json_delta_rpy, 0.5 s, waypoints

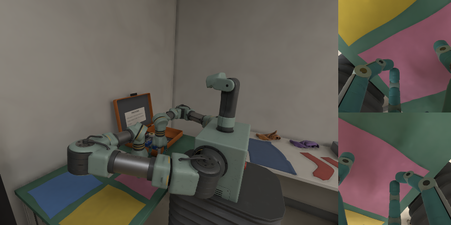R 390 -91 85, 0 0 -100, -100 3 0, 49, tips 0 -78 147, 9 5 146, -9 5 147. L 393 96 85, 0 0 -100, 100 -3 0, 48, tips 0 76 147, 9 -5 147, -9 -5 147. Base. Camera -52 623 622, 46 -84 -28, -87 -48 4

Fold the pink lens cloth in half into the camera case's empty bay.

{"right": {"position": {"x": -1.6, "y": -1.8, "z": -21.4}, "rotation": {"roll": 0.1, "pitch": 0.0, "yaw": 0.0}, "grip": 0.34, "thumb": {"thumb_x": 0.0, "thumb_y": 1.4, "thumb_z": -0.1}, "index": {"index_x": -0.2, "index_y": -0.2, "index_z": -0.1}, "middle": {"middle_x": -0.5, "middle_y": 0.6, "middle_z": 0.0}}, "left": {"position": {"x": 0.7, "y": -1.1, "z": -21.8}, "rotation": {"roll": 0.1, "pitch": 0.0, "yaw": 0.0}, "index": {"index_x": 0.6, "index_y": -0.2, "index_z": 0.0}, "middle": {"middle_x": -0.6, "middle_y": -0.2, "middle_z": 0.0}}, "base": {"forward": 0.0, "left": -0.1, "turn_left": 0.0}}
